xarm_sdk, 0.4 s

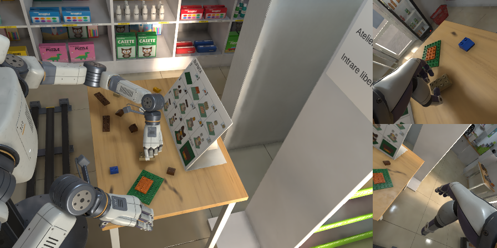R 390 -345 267, 0 0 -100, 100 0 0, 96, tips 15 -12 123, 21 106 124, 4 106 125, -13 107 122, -28 104 102. L 522 39 30, 0 0 -100, 17 99 0, 20, tips 17 -22 106, 17 -71 107, 6 -44 73, -10 -40 65, -22 -39 59. Base. Camera 364 -708 1035, 26 64 -72, 96 -25 12
right.set_servo_cartesian([390.0, -345.3, 267.0, 180.0, -0.1, 90.0])
right.set_gripper_position(850)
right.move_thumb(15.0, -12.0, 123.1)
right.move_index(21.1, 105.6, 124.2)
right.move_middle(4.0, 106.3, 125.3)
right.move_ring(-12.5, 106.7, 121.6)
right.move_little(-28.1, 104.4, 102.2)
left.set_servo_cartesian([521.8, 39.3, 30.0, -179.8, 0.1, 170.3])
left.set_gripper_position(177)
left.move_thumb(16.6, -22.4, 106.2)
left.move_index(17.0, -71.0, 106.9)
left.move_middle(6.1, -43.6, 73.5)
left.move_ring(-9.9, -40.1, 65.4)
left.move_little(-21.5, -39.0, 59.1)
base.move(0.0, 0.0, 0.0)

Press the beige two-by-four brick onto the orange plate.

right.set_servo_cartesian([390.1, -345.4, 266.8, 180.0, -0.1, 90.0])
right.move_thumb(14.9, -12.0, 123.1)
left.set_servo_cartesian([521.1, 39.4, 15.8, -179.8, 0.1, 170.3])
left.set_gripper_position(143)
left.move_thumb(16.6, -25.1, 105.8)
left.move_index(16.9, -68.4, 107.1)
left.move_middle(6.1, -43.6, 74.0)
left.move_ring(-10.0, -40.1, 65.7)
left.move_little(-20.9, -39.0, 59.5)
base.move(0.0, -0.1, 0.0)
